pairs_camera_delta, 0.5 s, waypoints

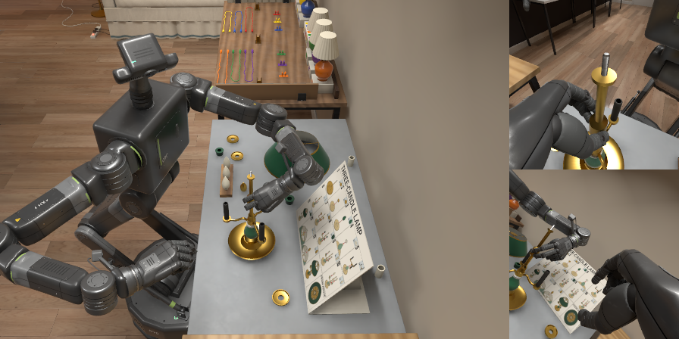R -172 225 1011, 52 28 81, 60 -79 -11, 28, tips 15 17 124, 15 76 126, 7 44 74, -10 41 66, -21 39 59. L -8 96 1303, -43 28 86, 71 -48 51, 20, tips 19 -29 124, 24 -65 125, 5 -64 124, -10 -43 56, -22 -41 51. Base. Camera 1197, 0 -73 -69

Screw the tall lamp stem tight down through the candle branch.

R: position x=+0 y=+0 z=+0 grip=-1 thumb thumb_x=+1 thumb_y=+1 thumb_z=+0 index index_x=+0 index_y=+0 index_z=+0 middle middle_x=+0 middle_y=+0 middle_z=-1 ring ring_x=+0 ring_y=+0 ring_z=+0 little little_x=+0 little_y=+0 little_z=+0 | L: position x=+0 y=-1 z=-1 rotation rx=+0.3 ry=+0.4 rz=+0.3 grip=+7 thumb thumb_x=+0 thumb_y=+3 thumb_z=+0 index index_x=+1 index_y=-4 index_z=+0 middle middle_x=+0 middle_y=-4 middle_z=+0 ring ring_x=+0 ring_y=+0 ring_z=+0 little little_x=+1 little_y=+1 little_z=+1 | base forward=+0 left=+0 turn_left=+0.0
